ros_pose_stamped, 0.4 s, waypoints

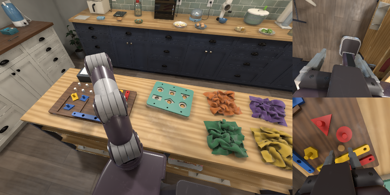R 337 -576 81, 6 -2 -100, -32 -95 0, 44. L 317 231 186, 0 0 -100, 0 -100 0, 94. Base. Head -78 51. Camera -43 -76 752, 13 -61 -78, -98 -21 0
right_pose: {position: {x: 0.3366, y: -0.5760, z: 0.0812}, orientation: {x: 0.986, y: -0.164, z: 0.032, w: 0.005}}
right_gripper: {position: 0.0443}
left_pose: {position: {x: 0.3168, y: 0.2310, z: 0.1864}, orientation: {x: 1.000, y: 0.000, z: -0.001, w: 0.000}}
left_gripper: {position: 0.0940}
base: {forward: 0.0000, left: 0.0000, turn_left: 0.000}
head: {pan: -1.363, tilt: 0.896}

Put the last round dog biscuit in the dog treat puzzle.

right_pose: {position: {x: 0.3378, y: -0.5757, z: 0.0421}, orientation: {x: 0.986, y: -0.164, z: 0.034, w: 0.009}}
left_pose: {position: {x: 0.3168, y: 0.2309, z: 0.1864}, orientation: {x: 1.000, y: 0.000, z: -0.001, w: 0.000}}
base: {forward: 0.0003, left: 0.0000, turn_left: 0.000}
